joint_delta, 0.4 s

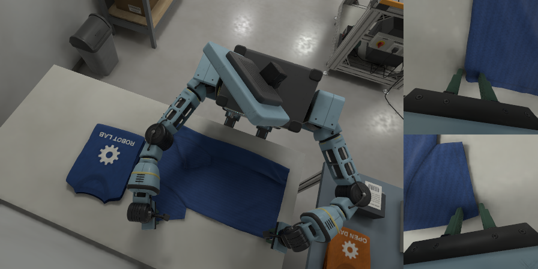R joints 106 21 -69 41 -101 92 -99, 673 -256 18, -7 15 -99, 90 44 0, 36. L joints 98 46 -70 90 -97 87 -48, 557 251 16, -1 -18 -98, -100 0 1, 36. Torso joints 366. Base. Camera 719 -62 1159, -41 -12 -91, -37 93 4

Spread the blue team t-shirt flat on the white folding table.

R497497499494499495497500 L496499498497497495497500 B500500500
